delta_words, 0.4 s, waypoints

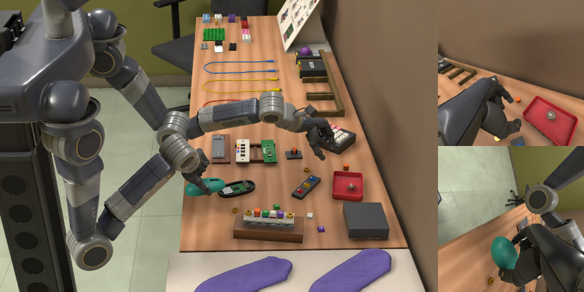R -60 977 1372, 49 86 15, -35 3 94, 31, tips 16 15 124, 15 78 125, 7 45 63, -10 43 56, -22 42 51. L 289 972 1520, 40 89 -20, -63 11 -77, 21, tips 14 -22 124, 15 -72 125, 7 -44 74, -10 -41 65, -21 -39 59. Base. Camera 1062, -1 53 85, 100 2 0

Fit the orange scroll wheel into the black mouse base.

R right 0 tipaway 1 tipleft 1 close 15t501519497i502482497m500500500r500500500l501500500 L left 59 down 1 away 60 tipnear 2 ccw 25 tipright 3 close 1t500500500i500501500m500500500r500500501l500500500 B500500500
